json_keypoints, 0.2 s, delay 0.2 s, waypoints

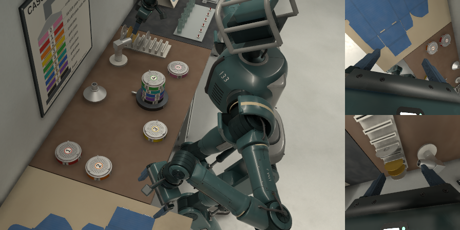R 441 -504 910, 29 -9 -95, 33 95 1, 94. L 335 447 1014, 36 -8 -93, 45 -86 25, 110. Base. Camera 344 1127 2141, -4 -67 -74, -100 -3 9
{"right": {"points": [406.7, -493.0, 1023.9, 422.7, -558.0, 909.1, 459.8, -450.2, 909.9]}, "left": {"points": [291.0, 456.5, 1125.1, 363.9, 391.2, 1029.9, 305.6, 502.8, 997.5]}, "base": [0.0, 0.0, 0.000]}

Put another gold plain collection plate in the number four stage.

{"right": {"points": [402.7, -520.3, 989.0, 433.1, -588.0, 878.8, 464.0, -478.3, 878.8]}, "left": {"points": [290.9, 455.8, 1125.2, 363.9, 390.6, 1030.0, 305.5, 502.2, 997.7]}, "base": [-0.3, 0.2, 0.000]}
